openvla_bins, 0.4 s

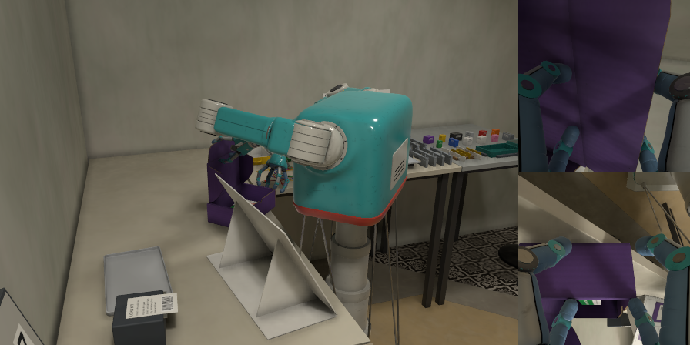R 47 54 1772, -26 95 -15, 32 -6 -95, 80, tips 0 -47 123, 46 0 123, 0 46 123, -48 0 123. L -126 -86 1642, -80 21 56, -59 -44 -68, 81, tips 0 48 123, 47 0 123, 0 -46 123, -46 0 123. Base. Camera 1538, -1 -94 -34

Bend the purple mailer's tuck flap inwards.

128 128 128 128 128 128 161 128 128 128 128 128 128 128 128 128 129 128 128 137 137 125 164 105 188 162 128 129 128 128 128 128 128 128 128 128 128 128 128 128 128
